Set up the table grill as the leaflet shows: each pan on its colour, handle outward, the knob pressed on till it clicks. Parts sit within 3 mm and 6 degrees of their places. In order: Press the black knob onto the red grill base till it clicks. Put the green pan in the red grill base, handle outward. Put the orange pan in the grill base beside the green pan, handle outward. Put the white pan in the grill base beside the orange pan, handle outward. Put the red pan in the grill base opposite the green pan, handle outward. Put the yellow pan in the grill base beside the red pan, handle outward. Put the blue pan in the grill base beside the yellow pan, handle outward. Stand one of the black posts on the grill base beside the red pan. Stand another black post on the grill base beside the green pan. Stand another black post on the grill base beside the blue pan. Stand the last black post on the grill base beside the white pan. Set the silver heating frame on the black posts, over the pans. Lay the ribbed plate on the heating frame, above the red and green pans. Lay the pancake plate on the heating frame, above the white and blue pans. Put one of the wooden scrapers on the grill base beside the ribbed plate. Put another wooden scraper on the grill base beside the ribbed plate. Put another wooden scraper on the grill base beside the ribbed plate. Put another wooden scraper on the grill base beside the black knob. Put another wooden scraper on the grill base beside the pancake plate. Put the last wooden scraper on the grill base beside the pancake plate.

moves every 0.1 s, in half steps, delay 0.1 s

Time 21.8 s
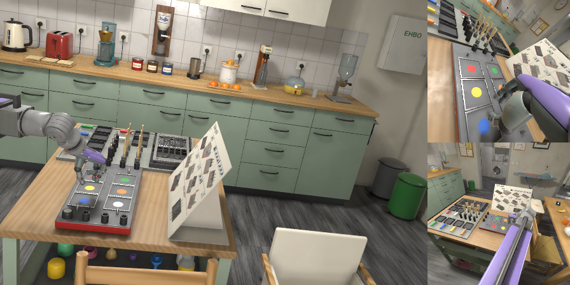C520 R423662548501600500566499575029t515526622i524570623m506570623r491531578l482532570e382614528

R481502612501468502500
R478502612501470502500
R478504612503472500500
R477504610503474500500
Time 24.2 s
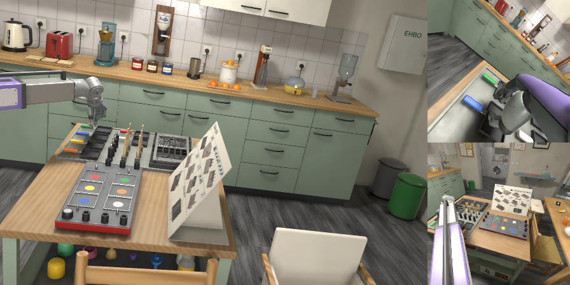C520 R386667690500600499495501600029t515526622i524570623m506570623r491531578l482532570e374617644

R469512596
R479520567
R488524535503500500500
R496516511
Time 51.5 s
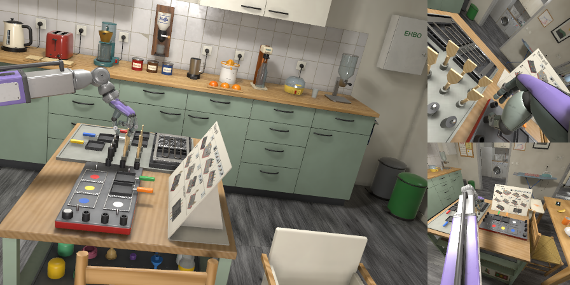C520 R433647627501599486599501515029t515526622i524570623m507570623r491531579l482532570e385601611

R482486585500436500500
R483486587503436500500
R486486587503436500500
R488486590500438500500
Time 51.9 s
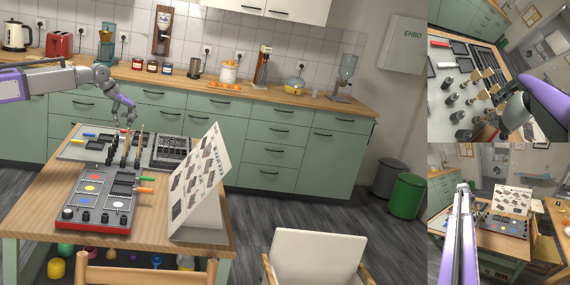C520 R429644646508599487581501559029t515526622i524570623m507570623r491531579l482532570e384598617

R490490591500436500500
R491496593503436500500
R492504594503436500500
R492520594503436500500
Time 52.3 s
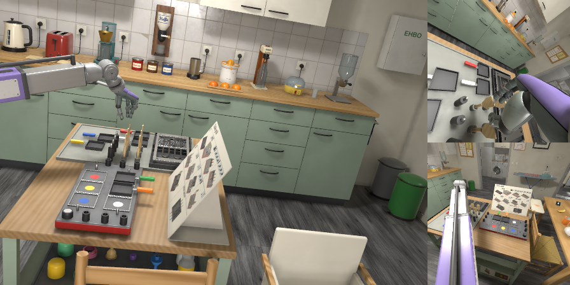C520 R427643666514599491546501589029t515526622i524570623m507570623r491531579l482532570e389597627

R492536594503438500500
R495560582503446500500
R497578566503456500500
R497590545501470502500
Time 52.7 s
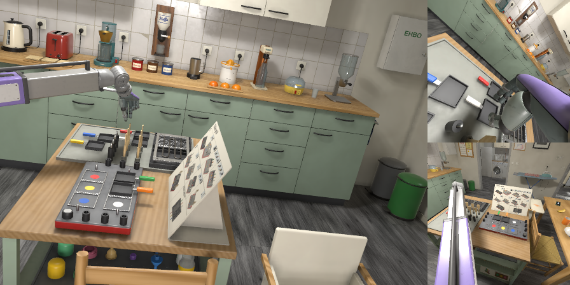C520 R425653685518598498505501600029t515526622i524570623m507570623r491531579l482532570e398603640

R498592525501482502500
R499576511503492500500
R500554503
R499526498
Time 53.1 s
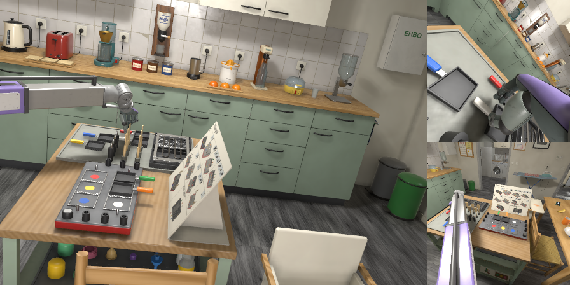C520 R425671691518598501493500600029t515526622i524570623m507570623r491531579l482532570e402619646

R499508496500500500500
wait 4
R500496497
hold
hold
hold
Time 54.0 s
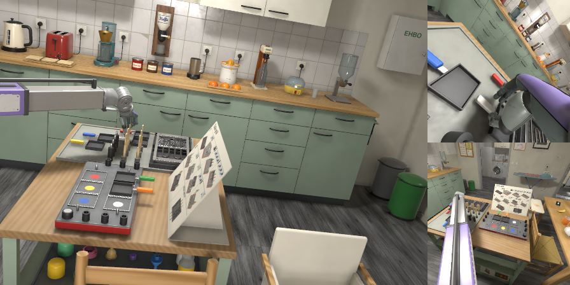C520 R425673690518598501493500600029t515526622i524570623m507570623r491531579l482532570e402622646

R499506498
R499516498t500501500i500498500m500499500
R499522498m499500500
R500520497t501508498i499495499m500496499r500499497l501500499
R500516497t500502500i500499500m500498500r500500499l500500501
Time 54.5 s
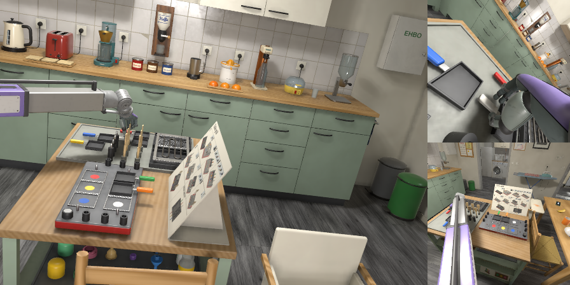C520 R425676691518598501493500600028t515526622i524568623m506569623r491531579l482532570e402625646

R499508496t500505499i500497500r500500499l501500500
R497502497t499497501i500501500m500501501l500500501
Rt500502500i500499500m500499500
Rt501509498i499496499m500495499r500499497l501500498
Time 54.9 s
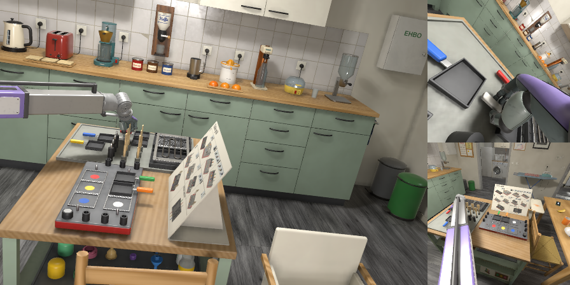C520 R425679690517598501493500600021t515530621i524566623m506568623r491531578l482532570e403628646

Rt500501500i500497500m500497500r501500500l501500501
Rt499502501i500497500m500496500
Rt499496502i501503501m500497501r500500501
Rm500496500
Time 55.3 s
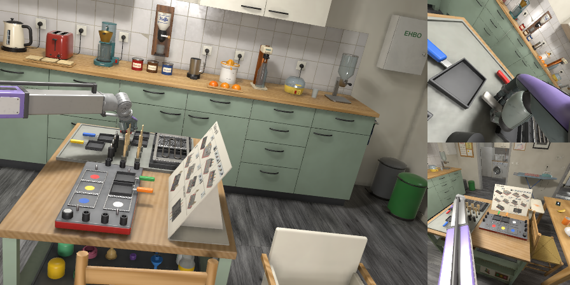C520 R425679690518598501493500600016t515533621i523564623m506564622r492531578l482532570e402628646

Ri500503500m500495500
Rm500495500
Rt501506498i499495499m500498499
Rt502518494i499489498m499494497r500499496l500500498
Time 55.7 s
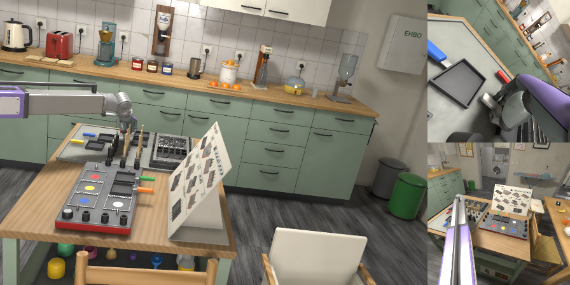C520 R425679690518598501493500600018t515530623i524566623m506560623r491531579l482532570e402628646

Rt503527488i498484496m499490494l501499496
Rt503527487i498486496m499485492r500499496l502499496
Rt503525488r500499496l502500496
Rr500499496l502500496
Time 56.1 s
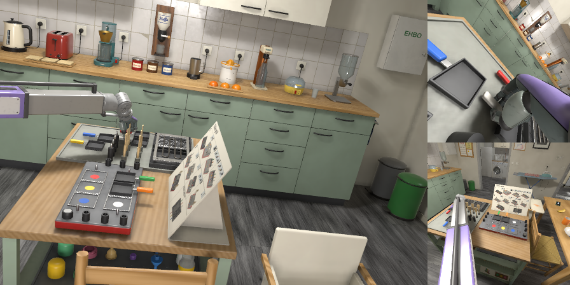C520 R425679690518598501493500600010t516535621i523561622m506560622r491530575l483531567e402628646

Rt502524489r500499496l501499496
R499492498r500499496l501499496
R499486498r500499496l500499496
R500478497
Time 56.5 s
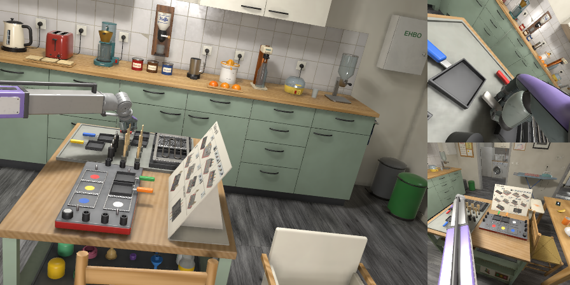C520 R425678691518598501493500600010t516535621i523561622m507560622r492529571l484530561e402627646

R500470497r500499496l500500498
R499470498
R499482498r500500496l500501499
hold
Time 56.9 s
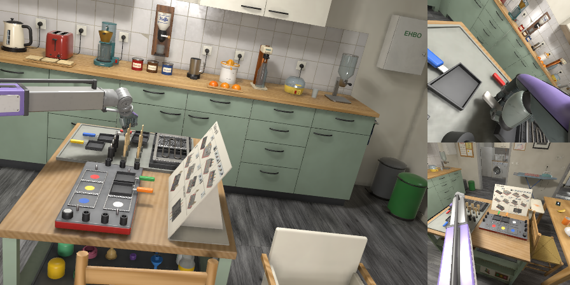C520 R425673691517598501493500600010t516535621i523561622m507560622r492528567l483530558e403623646

hold
Rr500500497
R497486497
R499468496
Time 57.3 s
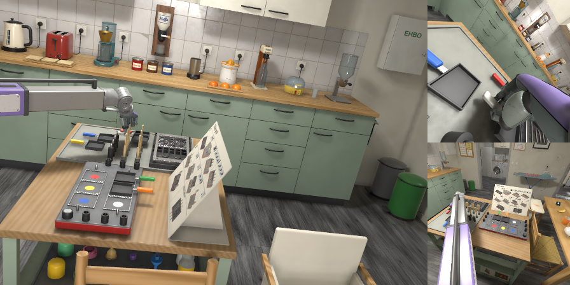C520 R425673691517598501493500600010t516535621i523561622m507560622r492528565l483531557e403623646

R502452496
R503446495500502500500
R506440495500504500500
R508434493500506500500
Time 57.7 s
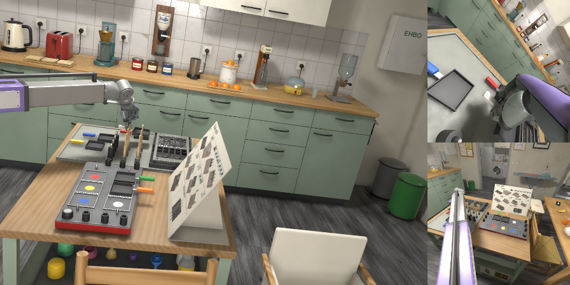C520 R426663690517598501494500600010t516535621i523561622m507560622r492528565l483531557e403615646

R513430491500508500500
R518430487500510500500
R524428482502514499500
R531430478502520499500t501524489r500501498l501500500
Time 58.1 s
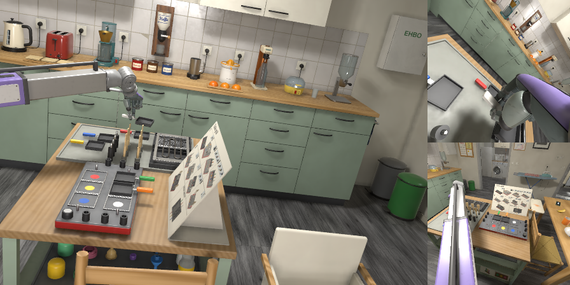C520 R429649688517599500501500600010t516535621i523561622m507560622r492528565l483531557e404603645

R542432469500526500500
R554434458500532500500
R566440445499540498500
R574448436500548497500
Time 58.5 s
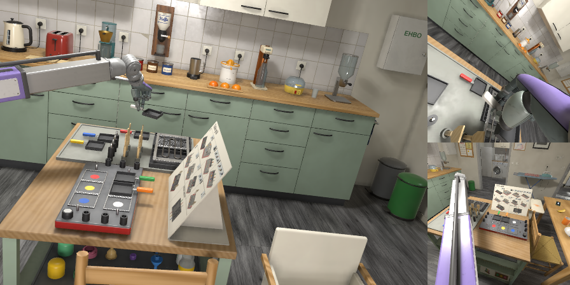C520 R440635681516599496522500598010t515535621i523560622m507560622r492529564l483531556e408591641

R576464426500550497500
R578476419500552497500
R572488413499552498500
R567496410499554498500
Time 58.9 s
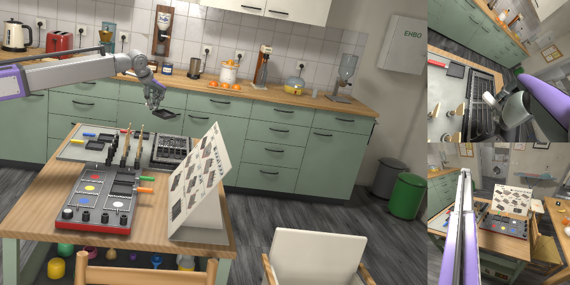C520 R456629665514599491556500583010t515535621i523560622m507560622r492529564l483531556e415584632

R563500405497554497500
R559504400497552497500
R554506397499552498500
R548506394499554498500
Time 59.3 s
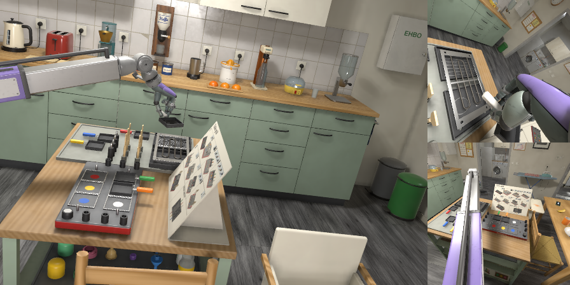C520 R470629645510598485583500555010t515535621i523560622m507560622r492529564l483531556e421584623

R541506392497554497500
R536508389497554497500
R529508387497554500500
R523506387497554500500
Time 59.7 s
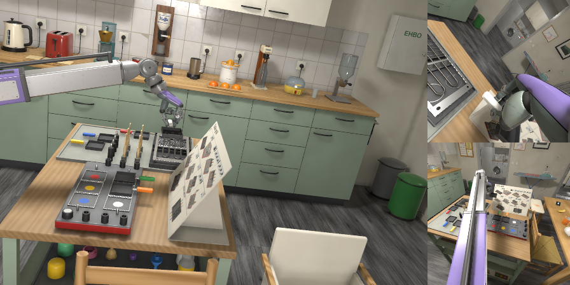C520 R478631622504598483598499519010t515535621i523560622m507560622r492529564l483531556e427586613

R518506386497556500500
R511506384497556500500
R505506384497556500500
R498506382497558500500t501523490l500500501
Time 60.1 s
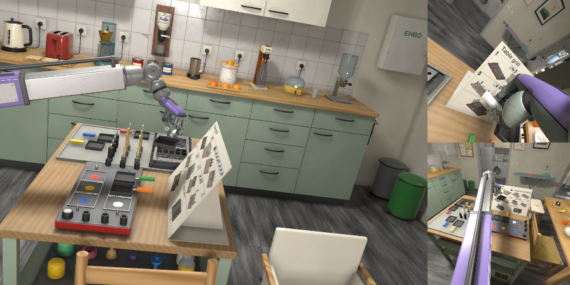C520 R482633598496598482598500478010t515535621i523560622m507560622r492529564l483531556e432587602

R491508383497560500500
R482510385496562501500
R475514386497562503500
R469518389498564501500
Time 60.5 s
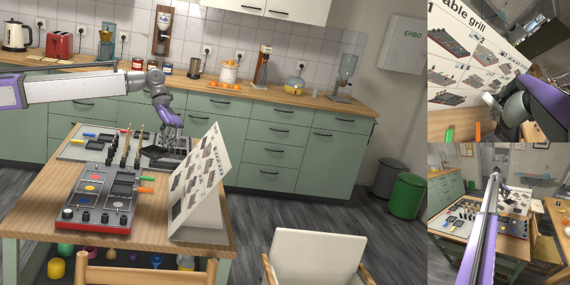C520 R480635574489598485579499438010t515535622i523560622m507560622r492529564l483531556e437589590

R463528394498564501500
R458542401497564503500
R459554414497558503500
R464562431497550503500
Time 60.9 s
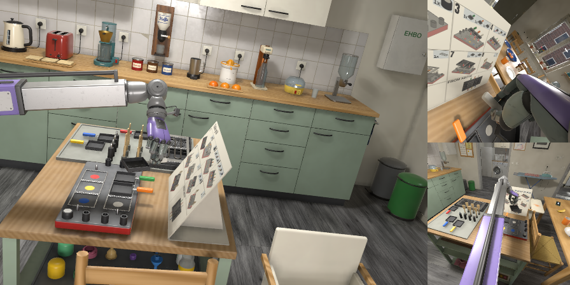C520 R472642552483598491542499409010t514534622i523560622m507560622r492529564l483531556e440594577

R469566450500538503500
R477568467500528503500
R483566478498518501500
R488564486498512501500
